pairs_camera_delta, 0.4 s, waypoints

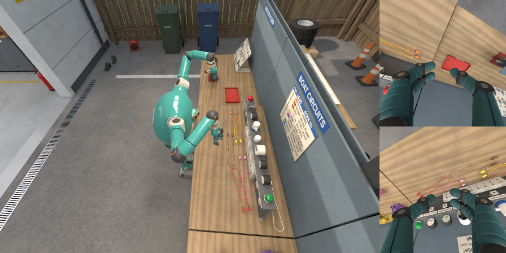R 195 97 1183, 27 67 69, 39 -73 56, 28, tips 0 -23 146, 12 22 146, -12 22 146. L 241 -456 1670, 28 55 79, -29 -74 61, 28, tips 0 23 145, 12 -22 146, -12 -22 146. Base. Camera 2197, -7 -62 -78

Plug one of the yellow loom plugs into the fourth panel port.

R: position x=-2 y=-2 z=+0 rotation rx=-0.1 ry=+0.1 rz=+0.0 grip=+1 thumb thumb_x=+0 thumb_y=+0 thumb_z=+0 index index_x=+0 index_y=+1 index_z=+0 middle middle_x=+0 middle_y=+1 middle_z=+0 | L: position x=-2 y=-1 z=+1 rotation rx=-0.1 ry=+0.2 rz=-0.1 grip=+1 thumb thumb_x=+0 thumb_y=-1 thumb_z=+0 index index_x=+0 index_y=+0 index_z=+0 middle middle_x=+0 middle_y=+0 middle_z=+0 | base forward=+7 left=-5 turn_left=-0.7
